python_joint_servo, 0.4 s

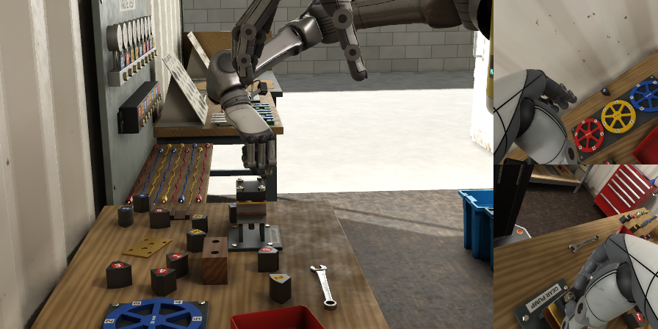R joints 62 66 -82 86 -53 67 80, 530 -252 982, -1 -2 -100, -44 90 -1, 9, tips 17 33 123, 18 69 124, 7 47 80, -11 44 71. L joints 85 103 -67 122 -92 67 -136, 499 342 1266, 0 0 -100, -100 0 0, 104, tips 9 10 133, 25 -112 135, 6 -113 135, -11 -113 131. Torso joints 833. Base. Camera 571 1071 1349, -1 -97 -25, -100 2 -2
right.servo_j([1.080, 1.147, -1.432, 1.496, -0.926, 1.172, 1.404])
right.gripper.move(0.009)
right.move_thumb(0.017, 0.033, 0.123)
right.move_index(0.018, 0.069, 0.124)
right.move_middle(0.007, 0.047, 0.080)
right.move_ring(-0.011, 0.044, 0.071)
left.servo_j([1.482, 1.789, -1.165, 2.126, -1.605, 1.167, -2.367])
left.gripper.move(0.104)
left.move_thumb(0.009, 0.010, 0.133)
left.move_index(0.025, -0.112, 0.135)
left.move_middle(0.006, -0.113, 0.135)
left.move_ring(-0.011, -0.113, 0.131)
torso.move(0.833)
base.move(0.000, 0.000, 0.000)

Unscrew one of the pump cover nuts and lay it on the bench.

right.servo_j([1.068, 1.338, -1.538, 1.772, -1.050, 0.541, 2.159])
right.move_thumb(0.016, 0.032, 0.122)
right.move_index(0.018, 0.068, 0.124)
right.move_middle(0.007, 0.047, 0.079)
left.servo_j([1.483, 1.786, -1.164, 2.122, -1.605, 1.170, -2.369])
torso.move(0.832)
